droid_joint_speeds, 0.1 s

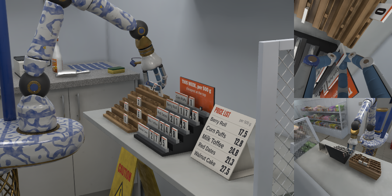R joints -1 13 9 108 1 37 -7, 550 90 181, 35 10 -93, 90 26 36, 0, tips 0 -13 145, 5 2 145, -5 2 146. Torso joints 535. Base. Camera 193 -1664 571, 16 96 -24, 98 -17 -2

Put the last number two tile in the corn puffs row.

[0.43, 0.15, -0.06, -0.52, 0.25, 0.50, -0.63, 0.74, 0.000, 0.000, 0.000, 0.000, 0.000, 0.000, 0.000, 0.000, 0.000, 0.000, 0.000, 0.000, 0.00]
